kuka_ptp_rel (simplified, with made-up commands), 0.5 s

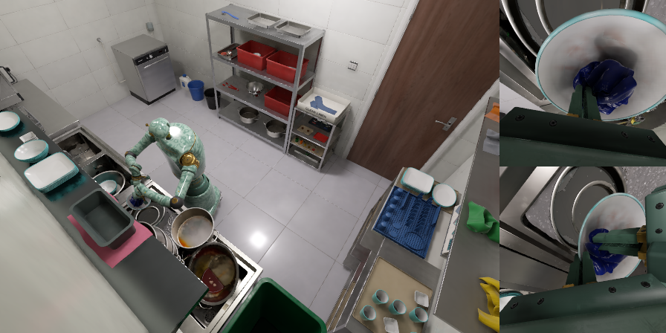R joints 67 19 -64 116 83 -116 141, 481 5 892, 37 28 -89, 32 86 40, 3. L joints 83 37 -80 109 103 -80 -18, 491 53 880, 9 -43 -90, 92 -30 24, 5. Torso joints 254. Base. Camera 620 1387 2499, -46 -46 -76, -71 70 1

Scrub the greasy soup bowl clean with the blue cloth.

R: GRIP(0.0)
L: PTP_REL {A1 4.28, A2 -4.29, A3 2.16, A4 -11.62, A5 7.70, A6 -3.79, A7 -6.24}
L: GRIP(4.3)
